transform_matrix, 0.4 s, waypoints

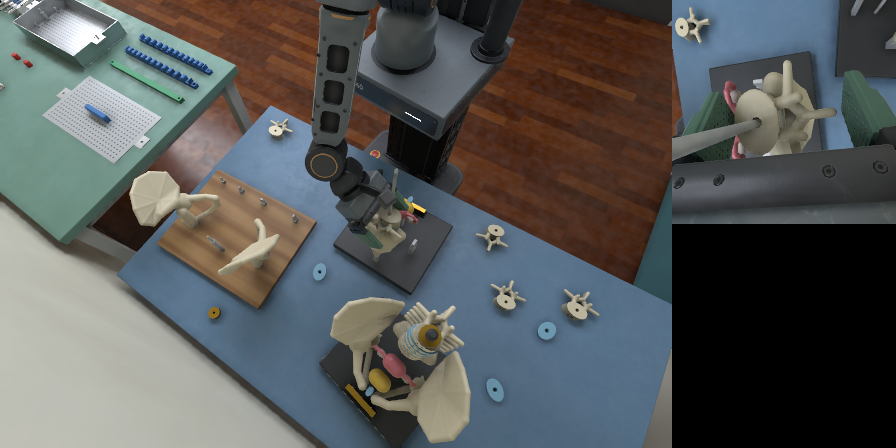R 447 242 233, -6 71 -70, 100 9 1, 89. Base. Camera 696 382 868, -26 -31 -91, -65 76 -7
matrix: -0.072 0.996 -0.061 0.447 0.701 0.094 0.707 0.242 0.709 0.008 -0.705 0.233; gripper: 0.089
base: 0.000 0.000 0.000

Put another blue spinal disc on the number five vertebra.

matrix: -0.073 0.995 -0.065 0.449 0.699 0.098 0.709 0.231 0.712 0.006 -0.703 0.244
